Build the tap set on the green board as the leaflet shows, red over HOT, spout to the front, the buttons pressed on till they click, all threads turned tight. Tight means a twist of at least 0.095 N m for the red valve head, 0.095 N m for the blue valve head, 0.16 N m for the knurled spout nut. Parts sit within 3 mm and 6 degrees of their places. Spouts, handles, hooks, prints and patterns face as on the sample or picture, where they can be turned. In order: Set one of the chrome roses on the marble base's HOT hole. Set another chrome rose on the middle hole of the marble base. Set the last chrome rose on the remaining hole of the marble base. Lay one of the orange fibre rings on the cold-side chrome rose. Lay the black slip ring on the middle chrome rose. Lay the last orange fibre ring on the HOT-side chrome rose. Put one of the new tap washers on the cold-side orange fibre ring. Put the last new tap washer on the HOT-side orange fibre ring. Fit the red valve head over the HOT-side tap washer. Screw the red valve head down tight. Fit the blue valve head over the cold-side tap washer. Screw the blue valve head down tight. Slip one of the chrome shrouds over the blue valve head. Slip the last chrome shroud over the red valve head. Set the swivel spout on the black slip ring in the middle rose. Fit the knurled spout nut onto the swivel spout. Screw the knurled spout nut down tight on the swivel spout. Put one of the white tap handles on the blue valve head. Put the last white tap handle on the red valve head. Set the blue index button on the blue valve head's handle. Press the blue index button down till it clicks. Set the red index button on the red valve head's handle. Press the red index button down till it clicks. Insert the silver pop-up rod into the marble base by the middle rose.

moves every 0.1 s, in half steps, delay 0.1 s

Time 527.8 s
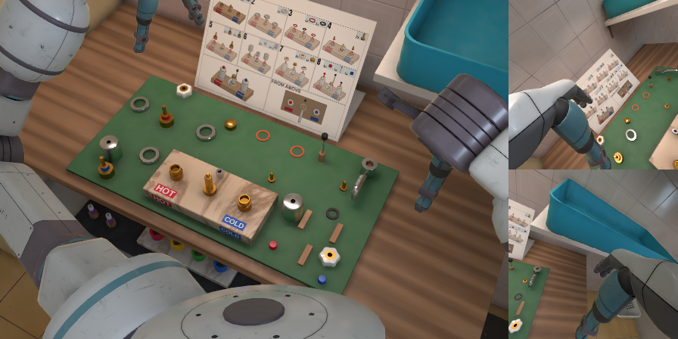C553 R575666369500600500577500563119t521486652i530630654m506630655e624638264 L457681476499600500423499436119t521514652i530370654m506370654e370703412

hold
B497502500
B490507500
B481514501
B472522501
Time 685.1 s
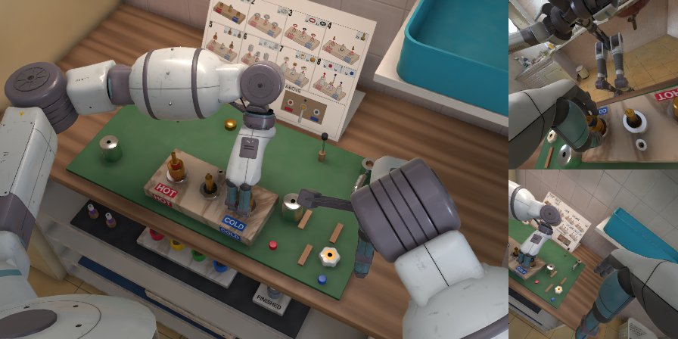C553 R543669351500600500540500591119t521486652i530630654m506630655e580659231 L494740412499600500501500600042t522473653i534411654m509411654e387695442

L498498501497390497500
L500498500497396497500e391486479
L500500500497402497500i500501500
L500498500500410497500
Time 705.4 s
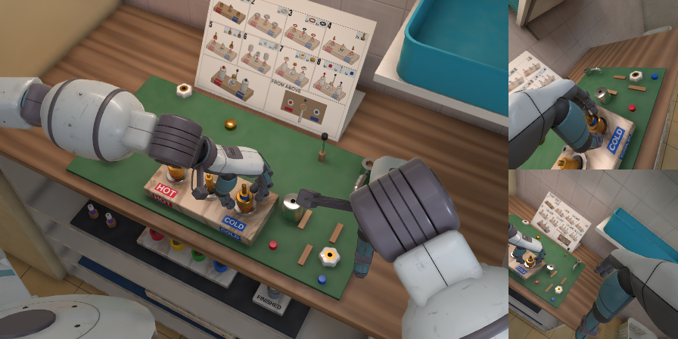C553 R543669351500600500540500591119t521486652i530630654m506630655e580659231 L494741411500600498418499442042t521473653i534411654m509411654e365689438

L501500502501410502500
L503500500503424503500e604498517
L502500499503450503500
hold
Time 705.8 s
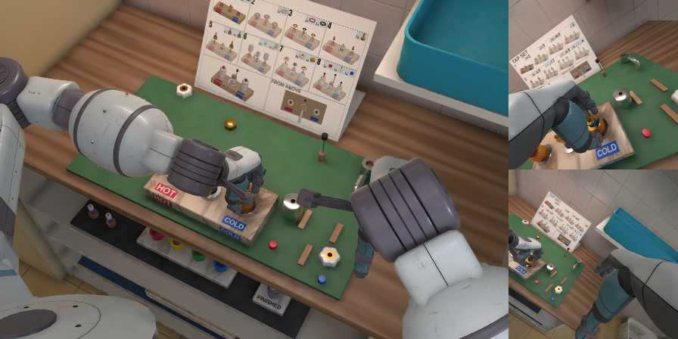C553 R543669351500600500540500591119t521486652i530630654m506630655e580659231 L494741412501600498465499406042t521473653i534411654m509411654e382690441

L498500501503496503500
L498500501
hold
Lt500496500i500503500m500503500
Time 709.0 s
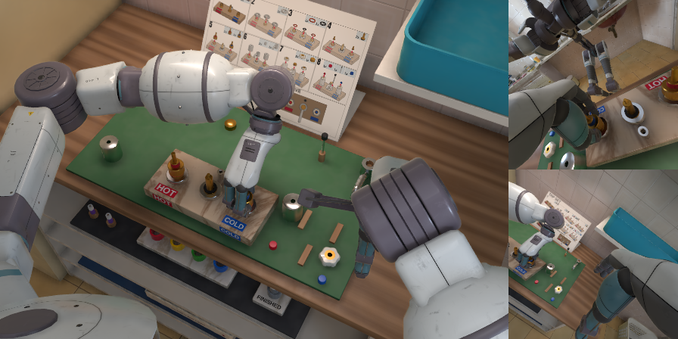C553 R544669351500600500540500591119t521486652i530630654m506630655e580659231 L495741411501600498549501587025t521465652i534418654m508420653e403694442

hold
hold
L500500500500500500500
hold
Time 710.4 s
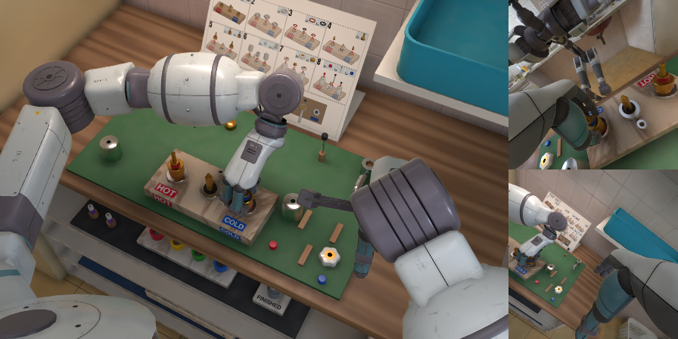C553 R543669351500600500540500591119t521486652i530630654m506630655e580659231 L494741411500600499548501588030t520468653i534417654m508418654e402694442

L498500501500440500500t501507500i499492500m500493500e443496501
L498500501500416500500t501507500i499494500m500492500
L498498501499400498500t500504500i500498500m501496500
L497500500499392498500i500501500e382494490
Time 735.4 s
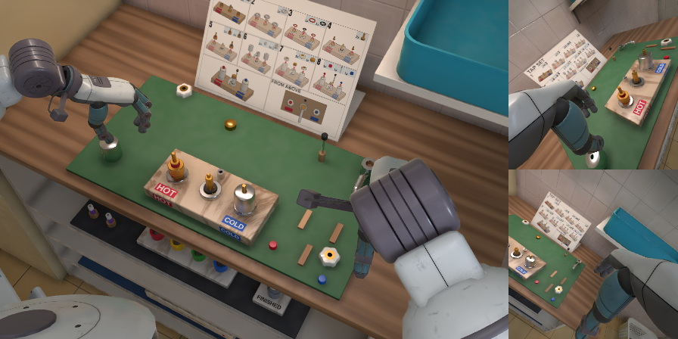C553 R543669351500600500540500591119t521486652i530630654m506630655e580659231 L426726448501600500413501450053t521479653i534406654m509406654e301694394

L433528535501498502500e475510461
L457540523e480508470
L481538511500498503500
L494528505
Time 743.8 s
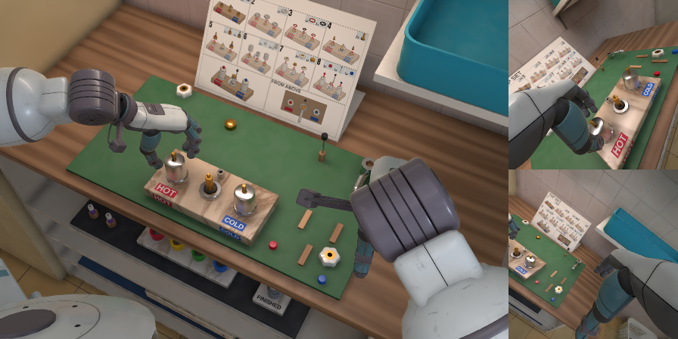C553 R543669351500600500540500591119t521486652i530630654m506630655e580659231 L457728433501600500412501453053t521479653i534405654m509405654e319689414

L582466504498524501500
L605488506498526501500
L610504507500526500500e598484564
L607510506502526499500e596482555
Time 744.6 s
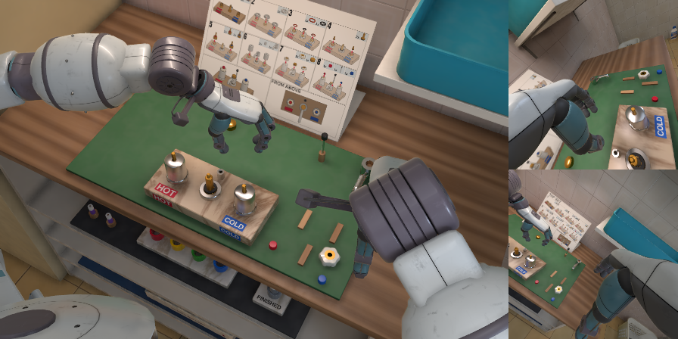C553 R543669351500600500540500591119t521486652i530630654m506630655e580659231 L499727435500600500401500489053t521479653i534405654m509405654e359684436

L607510506500524500500e607490528
L607508506500526497500
L607510506500526497500
L607514506502524499500
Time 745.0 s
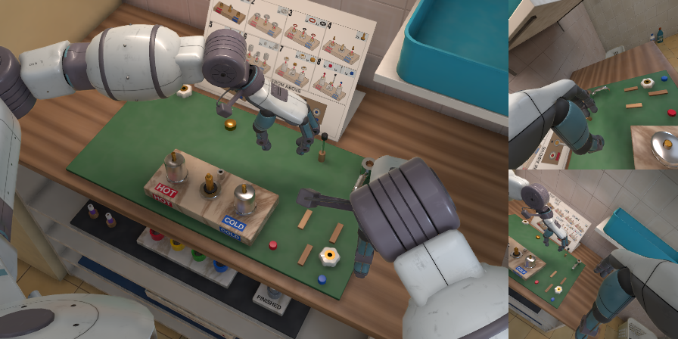C553 R543669350500600500540500591119t521486652i530630654m506630655e580659231 L521729437500600499400500508053t521479653i534405654m509405654e383684441

L607510506502524499500e613502507
L606510505502526499500e613504501
L605508506502526499500e618508495
L607510506502526499500e620512488
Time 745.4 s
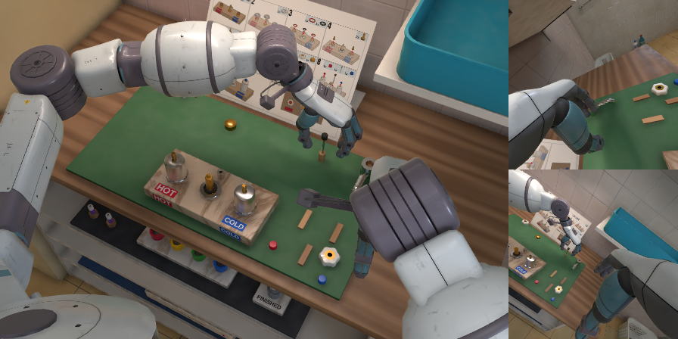C553 R543669351500600500540500591119t521486652i530630654m506630655e580659231 L544731438499600499404499527053t521479653i534405654m509405654e408685441

L605512506502524499500e618512482
L590518505502520499500e605516479
L572516505502516499500e581514479
L541518502e548512486
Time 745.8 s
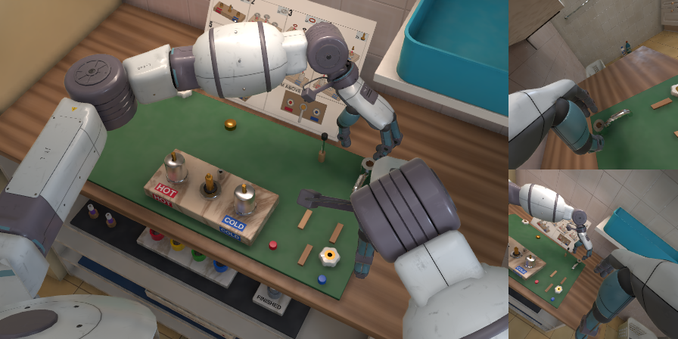C553 R544669351500600500540500591119t521486652i530630654m506630655e580659231 L564734439499600499409500542053t521479653i534405654m509405654e431688437

L514522501502502499500e515510496
L501514502
hold
hold
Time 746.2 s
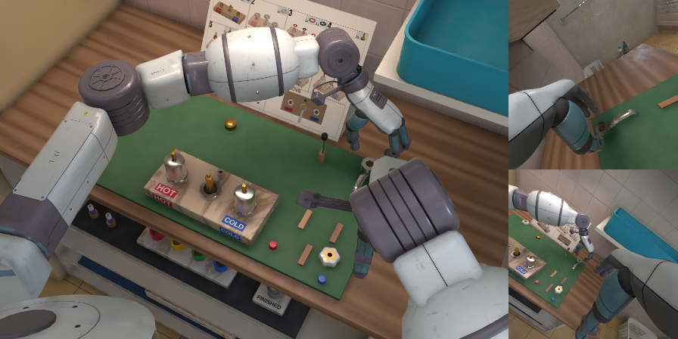C553 R543669351500600500540500591119t521486652i530630654m506630655e580659231 L566737439500600500410500543053t522479653i534405654m509405654e433689436

hold
L500510497500502500500t500498500i500501500m500502500
L500520497500504500500t500495500i500504500m500505500
L502526496500506500500
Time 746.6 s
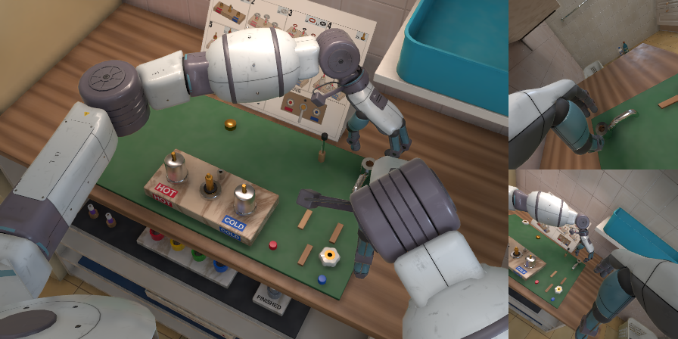C553 R543669350500600500540500591119t521486652i530630654m506630655e580659231 L566739438500600500410500544050t522477653i534407654m509407654e433691436

L503524497500506500500t500499500i500499500m500501500
L503528497t500496499i499501500m500502499
L502532499t499500500i500501500m500501500
L500534500t500498500i500501500
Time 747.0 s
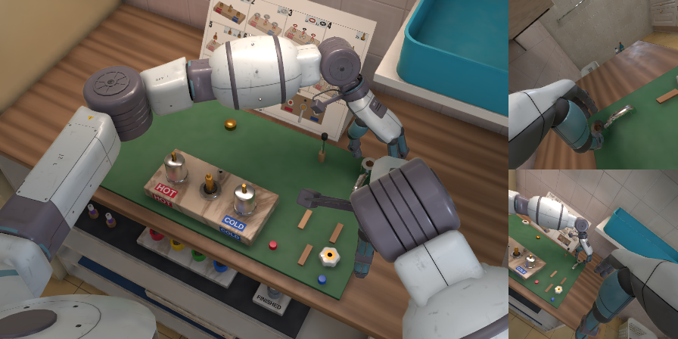C553 R543669351500600500540500591119t521486652i530630654m506630655e580659231 L566745438500600500411500546043t522473653i533409654m509410654e434694436

L498532501t500493499i500503499m500504499
L500526500t501486497i499506499m500507498e500506500
L500518500t500501500i500499500m500499500
Lt500506501i500499501
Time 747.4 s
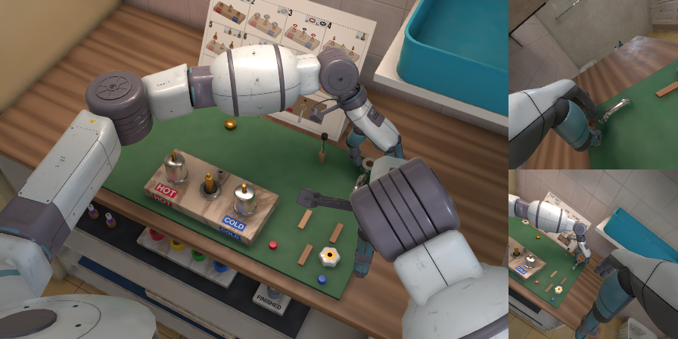C553 R543669351500600500540500591119t521486652i530630654m506630655e580659231 L566751438500600500411500546032t522467652i533413653m509415653e434696436

Lt499508502
Lt500504501
L500502500t500501500
hold
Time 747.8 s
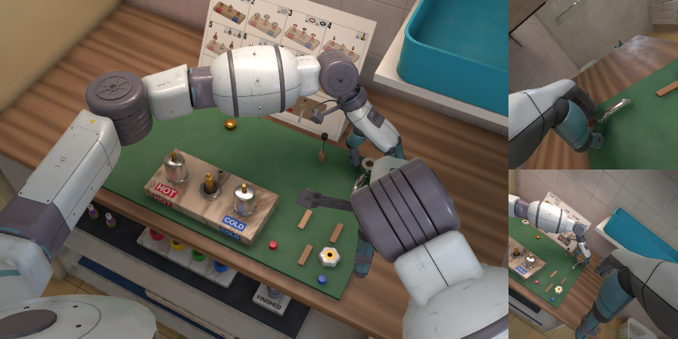C553 R543669351500600500540500591119t521486652i530630654m506630655e580659231 L566751438500600500411500546043t521474653i533410654m509410654e434696436

hold
Lt500496500i500503500m500503500
Li500505500m500504500
Lt500496500m500504500
Lt500496500i500505500m500504500
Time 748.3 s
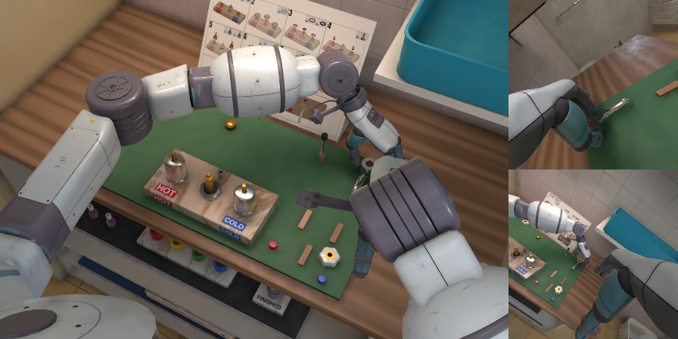C553 R543669351500600500540500591119t521486652i530630654m506630655e580659231 L566751438500600500411500546036t522470653i533414654m509414654e434696436

Li500505500m500504500
Lt500497500m500504500
Lt500502500i500505500m500504500
Lt499500500i501500500m500499500
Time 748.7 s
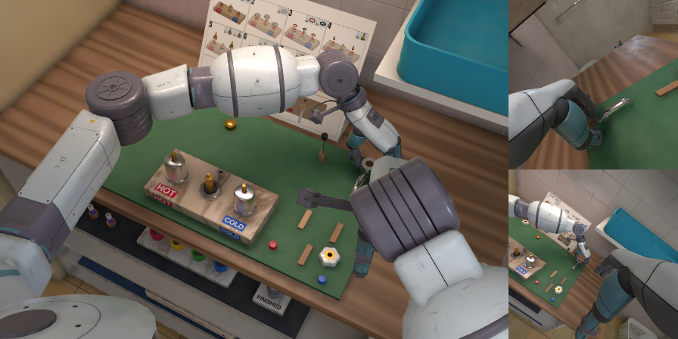C553 R543669351500600500540500591119t521486652i530630654m506630655e580659231 L566751438500600500411500546030t522469653i533419655m509418654e434696436

Lt501487497i499505498m500505498
Lt502473493i498510497m499510496
Lt504465488i498516495m499515494
Lm499515494
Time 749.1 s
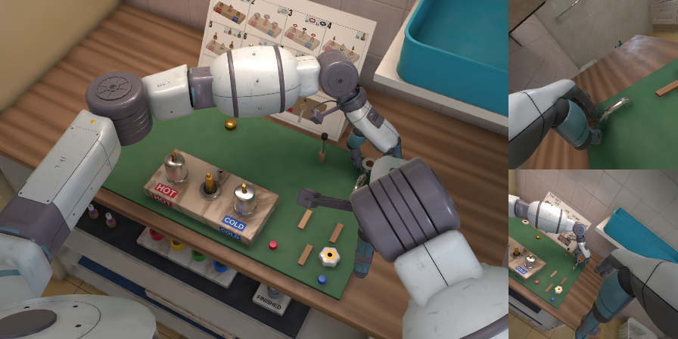C553 R543669351500600500540500591119t521486652i530630654m506630655e580659231 L566751438500600500411500546026t522465653i533420654m508418654e434696436

Li498517495m500517494
hold
L502492499
L502480499m499517493
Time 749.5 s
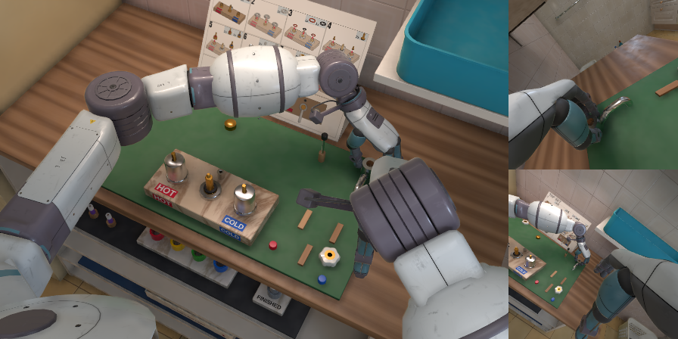C553 R543669351500600500540500591119t521486652i530630654m506630655e580659231 L566751438500600500411500546025t522465653i534421654m509418654e434696436

L500460500
L500438500
L485430497e484464506
L455430490e452462514
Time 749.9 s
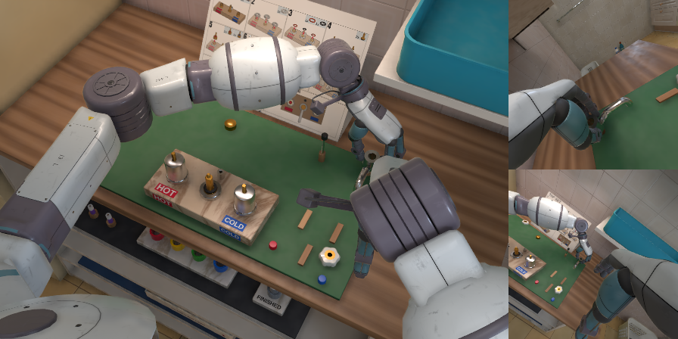C553 R543669351500600500540500591119t521486652i530630654m506630655e580659231 L565740438500600500411500546024t523465653i534421654m509418654e433691436

L424444488e423474520
L403462485e403486521
L396480483e396492519
L395486481498498501500e392496515
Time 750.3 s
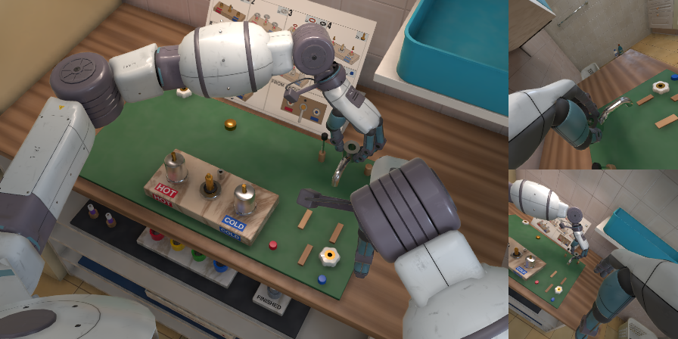C553 R543669351500600501540500591119t521486652i530630654m506630655e580659231 L547732435501600501411500546024t523465653i534421654m509418654e414687441

L396486483e396498509
L396486483e396498504
L394488482e399498498
L392486481e398496494
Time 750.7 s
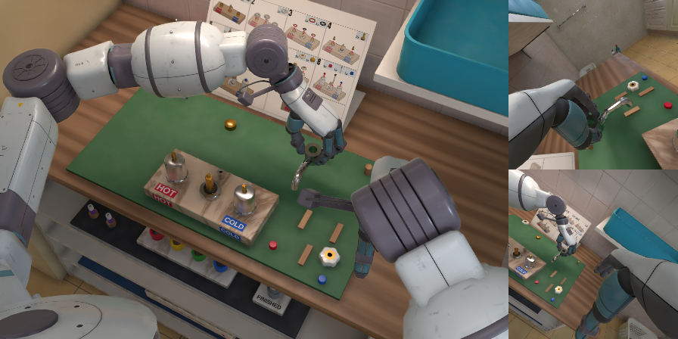C553 R543669351500600500540500591119t521486652i530630654m506630655e580659231 L525729431501600501411500545024t523465653i534421654m509418654e392687442

L395486481e397496490
L395488481
L396486483498498501500
L394488482
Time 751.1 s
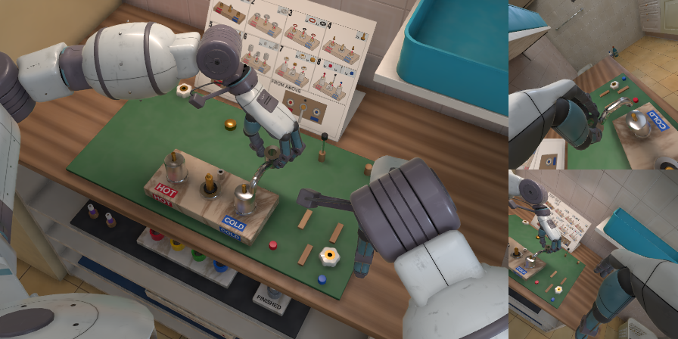C553 R543669351500600500540500591119t521486652i530630654m506630655e580659230 L504726427501600501411500545024t523465653i534421654m509418654e370686439

L394486482
L395486481
L404492482t501468489
L417498486
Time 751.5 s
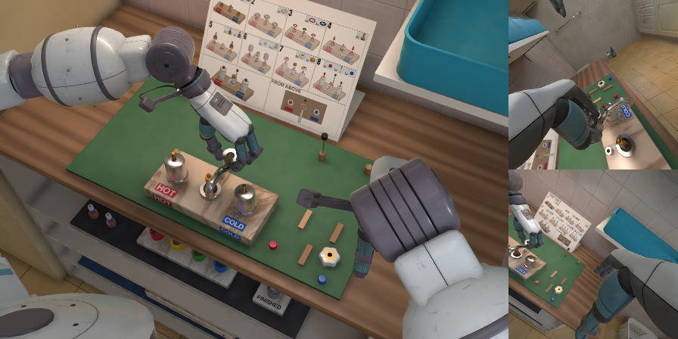C553 R543669351500600500540500591119t521486652i530630654m506630655e580659230 L482723424501600501410501544024t522465653i534421654m509418654e349687432

L441506489
L471516496
L492518499
hold
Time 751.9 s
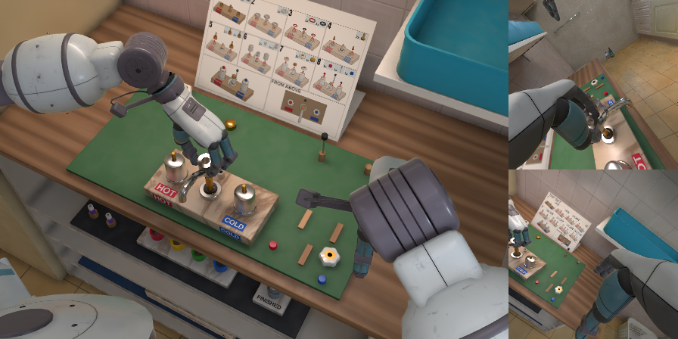C553 R543669351500600500540500591119t521486652i530630654m506630655e580659230 L474726422501600500410500544024t522465653i534422654m509418654e341688429

L500502500
L499498498498498501500
hold
hold
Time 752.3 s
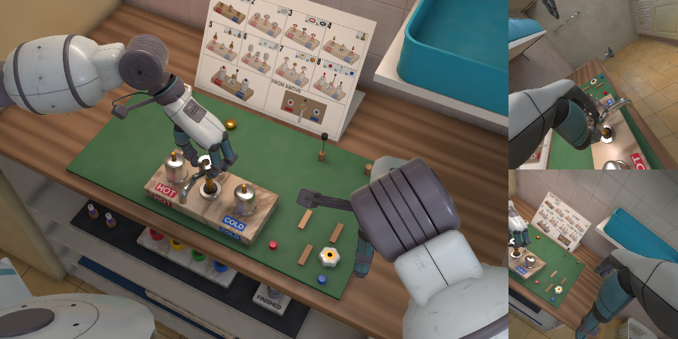C553 R543669351500600500540500591119t521486652i530630654m506630655e580659230 L474726422500600500410500544024t522465653i534422654m509418654e341688429

hold
L503502503493502501500
L504504502486504502500
L504508502
L503514500
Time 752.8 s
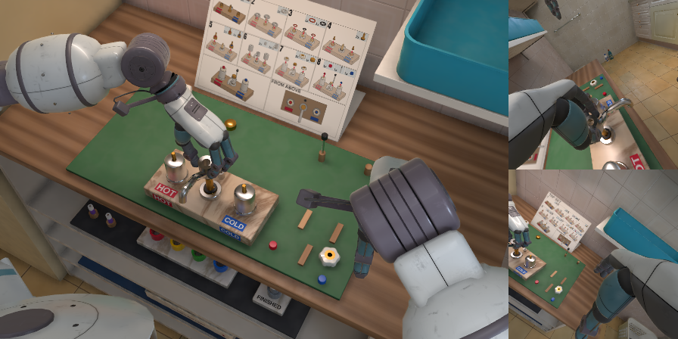C553 R543669351500600500540500591119t521486652i530630654m506630655e580659230 L475727422499600494411502545024t521465653i534422654m509418654e343688429

L500520500
L499526498
L500534500
L500538500
